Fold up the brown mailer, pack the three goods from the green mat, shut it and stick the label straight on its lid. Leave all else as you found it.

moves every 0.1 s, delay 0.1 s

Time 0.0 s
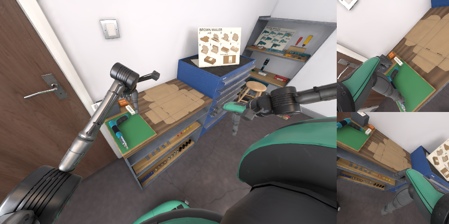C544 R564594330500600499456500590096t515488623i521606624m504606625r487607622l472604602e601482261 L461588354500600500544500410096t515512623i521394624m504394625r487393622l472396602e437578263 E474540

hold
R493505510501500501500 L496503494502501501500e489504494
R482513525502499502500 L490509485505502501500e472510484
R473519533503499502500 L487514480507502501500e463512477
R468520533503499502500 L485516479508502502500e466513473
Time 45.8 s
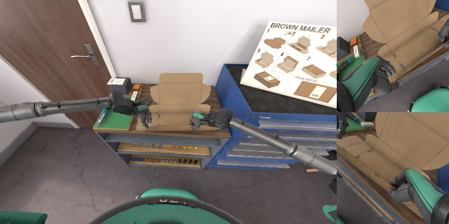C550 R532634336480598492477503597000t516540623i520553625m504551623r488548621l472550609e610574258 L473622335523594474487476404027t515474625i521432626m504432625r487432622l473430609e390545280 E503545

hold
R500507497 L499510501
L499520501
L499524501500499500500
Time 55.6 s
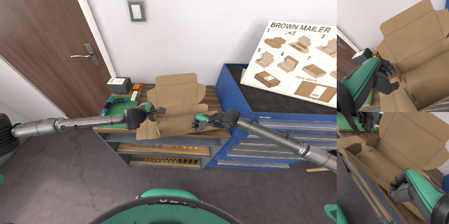C550 R535633332482598489460503592000t516539623i521552625m504550624r488547621l472550609e614569256 L480618345521596520514517403027t515474624i521432625m504432625r487431621l473430609e395558280 E503545

L516500528504497517500
L514502526504497516500
L508506516503498510500
L503512505e510502505
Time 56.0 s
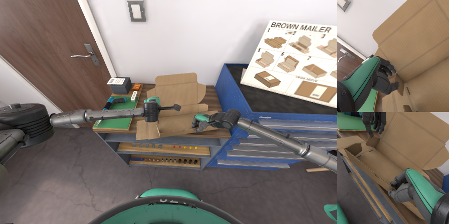C550 R535633332482598489460503592000t516539623i521552625m504550624r488547621l472550609e614569256 L485619356497597526514526404027t515474624i521432625m504432625r487431621l473430609e410561291 E503545

L500517500
L500519499
L501516493
L502511486
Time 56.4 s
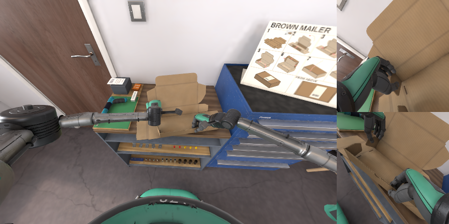C550 R536633332482598489460503592000t516539623i521552625m504550624r488547621l472550609e614569256 L485625355496596527514527405028t515474624i521432625m504430625r487431621l473430609e412563291 E503545

L503513481m500502501
R500508499i498473484r500498499 L503514482
L501513490m500500503
L500509496
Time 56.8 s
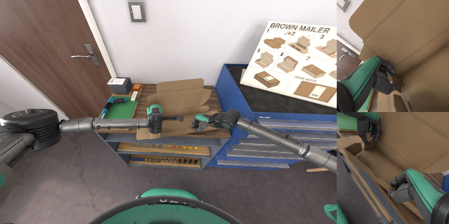C550 R535634332482598490460502592000t516539623i520552625m504550624r488547621l472550609e614570257 L486627349496596528514528405026t515474624i521432625m504433624r487431621l473430609e412565290 E503545

L500498498
L500488496m501500503e496491502
L496482492501501499500
L490483485505501499500m500500499
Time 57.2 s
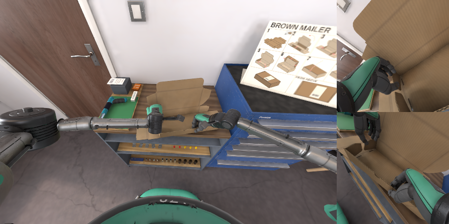C550 R535634332482598489460503592000t515539623i520552625m504550624r488547621l472550609e614569256 L486622346497596528513528405027t515474624i521432625m505432627r487431621l473430609e409563290 E503545

L478491475508501499500
L468497468510501499500
L463501465509501499500e464495470
L465501468508501499500e468492471
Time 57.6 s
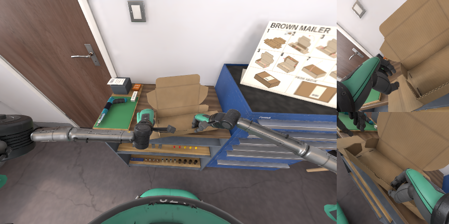C550 R535634332482598489460503592000t515539623i520552625m504550624r488547621l472550609e614569256 L474620334498591540512540409027t515474624i521432625m504432625r487431621l473430609e396562280 E503545

L479501480
L493501493
hold
L501500502500500500500
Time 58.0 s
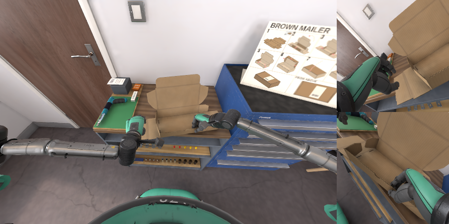C550 R535634332482598489460503592000t515539623i520552625m504550624r488547621l472550609e614569256 L468620329499590544512544411027t515474624i521432625m504432625r487431621l473430609e391560275 E503545

L500500502
hold
hold
Lt500504501i500495502m500498501r500501500
Lt500516502i501482503m500488502r501513493l501506499
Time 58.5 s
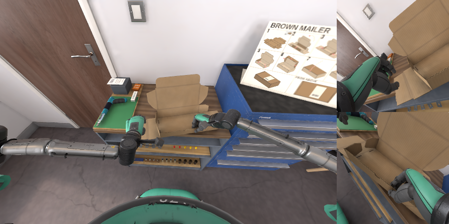C550 R535634332482598489460503592000t515539623i520552625m504550624r488547621l472550609e614569256 L468620329499590544512544411027t515474624i521432625m504432625r487431621l473430609e391560275 E503545

Lt500528501i502474501m501474502r502526476l504520489
Lt500532498i502470497m502468499r503527455l507532468
Lt500523496m502474497r502515458l506524459
Li501489497m501486498r501502472l502509468
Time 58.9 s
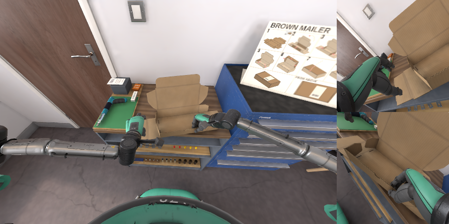C550 R535634332482598489460503592000t515539623i520552625m504550624r488547621l472550609e614569256 L468620329499590544512544411088t515505625i523400626m505403627r490461585l479459587e391560275 E503545

Ll500499482
Lt500502500l499498494
Lr500500498l500499497
Ll500500498
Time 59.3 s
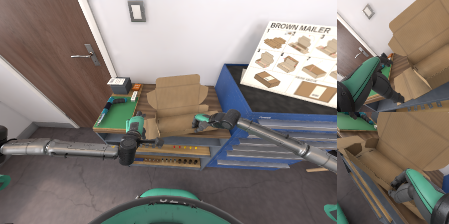C550 R535634332482598489460503592000t515539623i520552625m504550624r488547621l472550609e614569256 L468620329499590544512544411096t515512623i524394624m506394625r490460567l479461562e391560275 E503545

hold
hold
L498504492506497502500t500493502i500506502m500502500
L497509483512495504500t500488502i500512502m500508500
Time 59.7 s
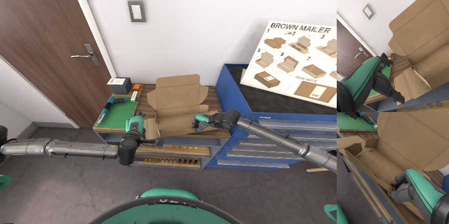C550 R535634332482598489460503592000t515539623i520552625m504550624r488547621l472550609e614569256 L468620328497588547513547413096t515511623i524395624m506394625r490460566l479461560e392562275 E503545

L497514480515494505500t500485501i500515501m500512500
L499518482516494505500t500489500i500511500m500512500
L500523484516494504500t500492499i500509499m500512500
L501526487515494504500t500490500i500511500m500512500
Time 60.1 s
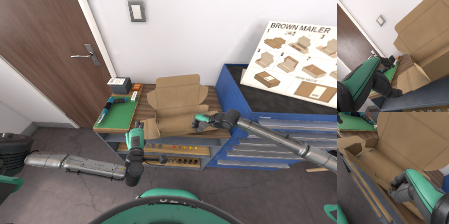C550 R535634332482598489460503592000t515539623i520552625m504550624r488547621l472550609e614569256 L467627320487574566516567427070t515495625i524412626m506409625r490460566l479461560e400573274 E503545

L502527491514495504500t500487500i500511500m500512500e524531492
L502527496512495504500t500489500i500510500m500512500e521530486
L500528503507497502500t500497500i500505500m500505500e514525482
L499527510502499501500t500498500i500503500m500505500e508517483
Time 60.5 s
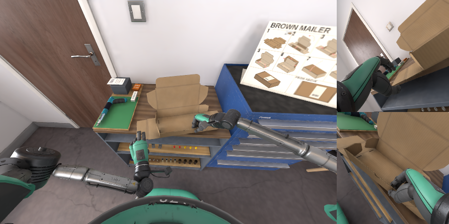C550 R535634332482598489460503592000t515539623i520552625m504550624r488547621l472550609e614569256 L467638319479561576517579441045t515483625i524424626m506423626r490460566l479461560e408586269 E503545

L497517518i500502500e503507493
L496505524499500500500t501488498i499507499m500507498r500499498l500500498
L495494524498499499500t500498500i500501500m500501500r500499500l501500500
Ri498473484r500499500 L495486519498498499500i500498500
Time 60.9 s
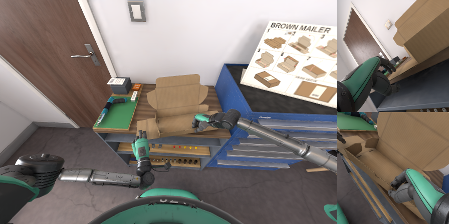C550 R535633332482598489460503592000t515539623i520552625m504550624r488547621l472550609e614569256 L465641327478562575518579441033t515477624i523429625m506428624r490460565l479461559e409587268 E503545

L497477510497497499500r500500501l500500501
L499470504497497498500
L498467503496497495500e487486504
Rr500501500 L497469504495497493500
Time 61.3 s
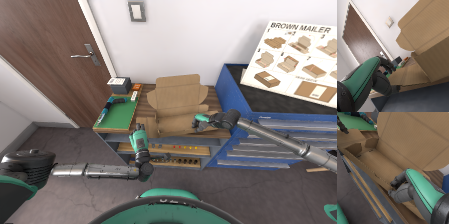C550 R535633332482598490460503592000t516539623i521552625m504550624r488547621l472550609e614569256 L464630330477566571523575438042t515483625i524425625m506426625r490459566l479461560e404582269 E503545

L493477504492498490500
L488485505489499487500t500497499
Rt499530485r501496498 L488490504488500485500
L492494504488500485500
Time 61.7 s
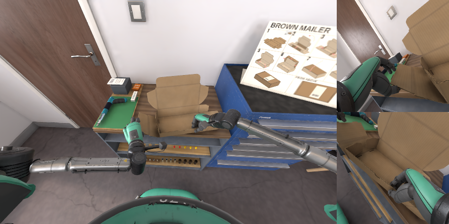C550 R535634332482598490461502592000t516539623i521552625m504550624r488547621l472550609e614570256 L460623331490579561537560429042t514482624i524425625m506426625r490459566l479461560e395574267 E503545

L498498504488501486500t501497500
L503500505488501486500
L506500506488501485500
L509500508488502486500t502497500e494488502
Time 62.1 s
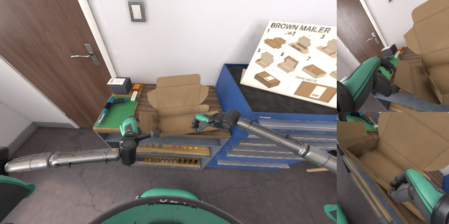C550 R535634332482598490460502592000t515539623i521552625m504550624r488546621l472550609e614570256 L462623332509589546546537419040t514481624i524425625m506426625r490459566l479461560e390569265 E503545

L517500509489507490500e498490507
L524500511491512494500
R501507498 L524500509492515497500
L518500505494515498500
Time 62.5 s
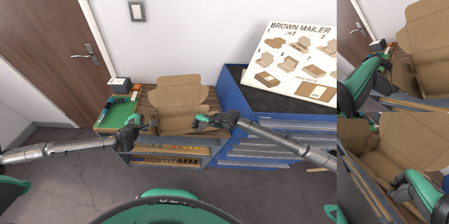C550 R535633332482598490460502592000t516539623i521552625m504550624r488546621l472550609e614569256 L471623335524592530536520409039t515479624i524425625m506426625r490459566l479461560e390566268 E503545

L510500502497510499500t502500501
hold
Lt500502500i500501500
Lt499502500
hold
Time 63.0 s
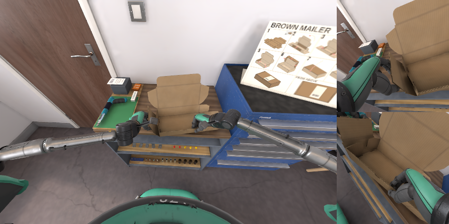C550 R535634332482598490461502592000t516539623i521552625m504550624r488546621l472550609e614569256 L473623335528593525528517406040t516481625i523425625m506426625r490459566l479461560e389565268 E503545

Li501501500
hold
L501501500
Li500502500
L501500500
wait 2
R501507500 L502495501499508500500
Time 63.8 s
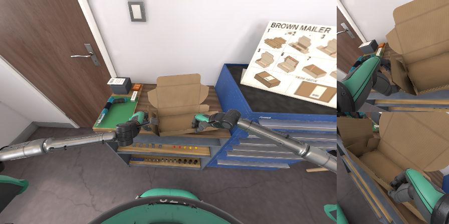C550 R535634332482598490461502592000t516539623i521552625m504550624r488546621l472550609e614569256 L473623335528593525528517406040t515481625i524426625m506426625r490459566l479461560e389565268 E503545

R500507502 L504489502498516501500
R500507502 L505487504499519501500
L505489504499519501500
Rt500531484m500499499r500499499 L504492504498519501500i500499500
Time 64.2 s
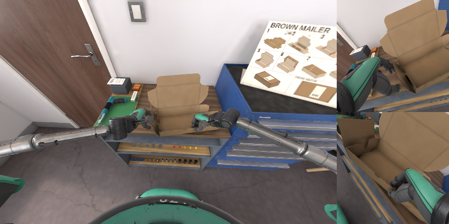C550 R535633333482598489460503592000t516538623i521552625m504550624r488546620l472550609e613570257 L475618335531594516503516401040t515481625i524427625m506426625r490459566l479461560e386559267 E503545

L503495504499519501500
L503498503503519501500
L502500502507517501500i501499500e495491497
L502501501509516501500
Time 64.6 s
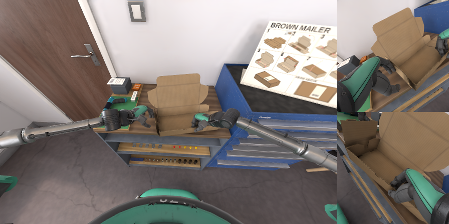C550 R535634333482598489460503592000t516538623i521552625m504550623r488546620l472550609e613570257 L477617336533594511476519405040t515481625i523426625m506426625r490459566l479461560e384554266 E503545

L501502501509516501500
L502503500509516500500
L502503501510516500500
L502504501510516500500i500499500
